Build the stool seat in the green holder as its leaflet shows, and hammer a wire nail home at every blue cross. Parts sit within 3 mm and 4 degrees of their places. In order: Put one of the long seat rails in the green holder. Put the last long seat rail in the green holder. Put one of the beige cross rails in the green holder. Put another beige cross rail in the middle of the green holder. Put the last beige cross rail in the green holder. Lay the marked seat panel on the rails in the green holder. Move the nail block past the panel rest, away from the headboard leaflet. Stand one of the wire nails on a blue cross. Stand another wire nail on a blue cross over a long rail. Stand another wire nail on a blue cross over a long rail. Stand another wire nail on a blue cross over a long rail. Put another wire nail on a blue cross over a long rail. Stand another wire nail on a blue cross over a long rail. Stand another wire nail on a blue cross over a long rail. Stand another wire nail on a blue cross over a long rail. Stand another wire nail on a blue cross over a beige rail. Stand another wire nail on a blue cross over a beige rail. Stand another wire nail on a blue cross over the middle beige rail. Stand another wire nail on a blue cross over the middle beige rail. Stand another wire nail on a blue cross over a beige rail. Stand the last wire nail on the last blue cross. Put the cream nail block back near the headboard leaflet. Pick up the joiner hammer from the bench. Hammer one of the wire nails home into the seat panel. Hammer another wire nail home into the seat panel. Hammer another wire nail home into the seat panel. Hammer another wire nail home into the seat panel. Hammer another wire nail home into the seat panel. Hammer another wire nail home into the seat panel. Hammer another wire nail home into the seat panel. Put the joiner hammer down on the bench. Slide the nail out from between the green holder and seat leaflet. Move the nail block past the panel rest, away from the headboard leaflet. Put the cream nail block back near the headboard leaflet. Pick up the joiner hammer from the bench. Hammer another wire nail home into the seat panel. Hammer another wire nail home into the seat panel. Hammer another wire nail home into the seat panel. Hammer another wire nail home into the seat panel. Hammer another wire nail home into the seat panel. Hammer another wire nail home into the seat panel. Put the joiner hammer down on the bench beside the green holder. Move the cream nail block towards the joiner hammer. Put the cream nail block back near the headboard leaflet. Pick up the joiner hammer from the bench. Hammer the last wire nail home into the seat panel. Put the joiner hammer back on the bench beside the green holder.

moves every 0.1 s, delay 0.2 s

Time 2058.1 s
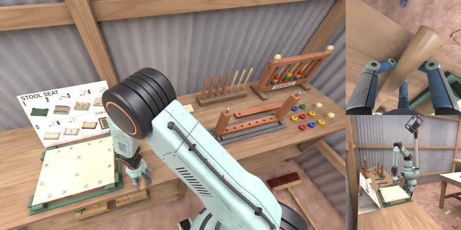C551 R459691312505600499404504471000t500494632i505503632m495503632e485547299 E484551

R502491501498499484500
R503491501498499483500
R503492501499498483500
R502495501500499489500
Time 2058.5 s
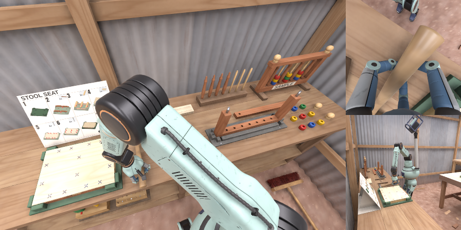C551 R461687312527596497408525469000t500494632i505503632m495503632e482549298 E484551

R501499500500500496500
R500500500
hold
R500500500
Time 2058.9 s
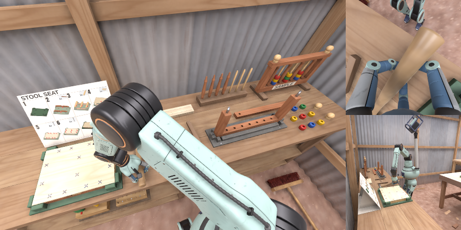C551 R462685312539592496412536468000t500494632i505503632m495503632e479553297 E484551

R500499500500500498500
R501497501500499494500
R501495501501498490500
R502493501501497487500
